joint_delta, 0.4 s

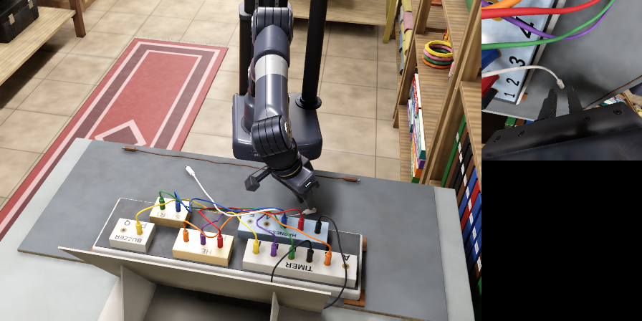R joints 3 45 52 23 92 50, 601 57 180, -12 40 -91, -82 -56 -13, 22. Torso joints 297. Base. Camera 1468 -109 1022, -77 2 -64, 2 100 1

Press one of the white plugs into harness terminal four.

R491508526500463494500 B500500500
